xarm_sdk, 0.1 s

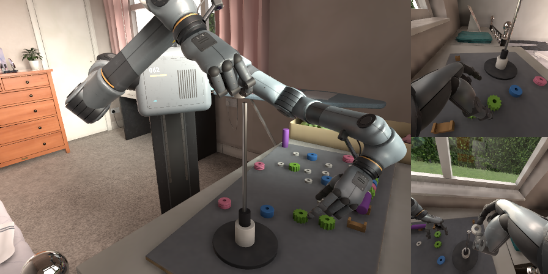R 631 63 385, -13 39 -91, 99 15 -8, 8, tips 17 29 108, 25 61 109, 6 45 64, -13 42 57. L 615 287 75, -41 -44 -79, -76 65 3, 54, tips 17 1 124, 28 -94 125, 6 -44 75, -13 -41 66. Base. Camera 1114 -111 489, -92 20 -34, 23 97 -5
right.set_servo_cartesian([631.5, 63.0, 385.0, -175.0, -23.9, 96.8])
right.set_gripper_position(69)
right.move_thumb(16.9, 28.7, 107.6)
right.move_index(25.2, 60.6, 109.2)
right.move_middle(5.6, 45.3, 63.8)
right.move_ring(-13.5, 42.1, 56.8)
left.set_servo_cartesian([615.0, 286.9, 75.1, 177.6, -37.3, -129.1])
left.set_gripper_position(475)
left.move_thumb(16.6, 1.4, 123.7)
left.move_index(27.8, -93.7, 125.4)
left.move_middle(5.6, -43.8, 75.1)
left.move_ring(-13.2, -40.7, 66.3)
base.move(0.0, 0.0, 0.0)

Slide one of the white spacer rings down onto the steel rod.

right.set_servo_cartesian([625.1, 74.4, 380.6, -175.8, -23.6, 97.1])
right.set_gripper_position(0)
right.move_thumb(18.3, 34.9, 105.4)
right.move_index(25.2, 54.1, 105.9)
right.move_middle(5.6, 45.3, 63.7)
right.move_ring(-13.4, 42.2, 56.8)
left.set_servo_cartesian([612.7, 311.7, 70.7, 175.6, -32.5, -132.8])
left.set_gripper_position(361)
left.move_thumb(16.6, -9.4, 114.0)
left.move_index(26.9, -83.4, 115.7)
left.move_middle(5.6, -43.8, 74.9)
left.move_ring(-13.4, -40.7, 65.8)
